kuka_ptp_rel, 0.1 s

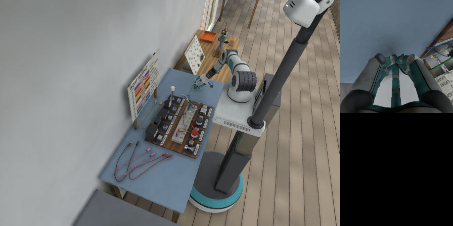R joints 68 95 51 51 53 -135, 425 -494 846, 55 30 -78, 69 37 63, 9, tips 0 -11 145, 10 -3 145, 9 9 145, -9 10 146, -10 -3 145. Torso joints 954. Base. Camera 141 1031 2196, 22 -62 -76, -93 -37 4

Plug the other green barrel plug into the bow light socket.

PTP_REL {A1 0.17, A2 0.73, A3 -1.12, A4 -0.31, A5 0.31, A6 0.30}
GRIP(0.0)
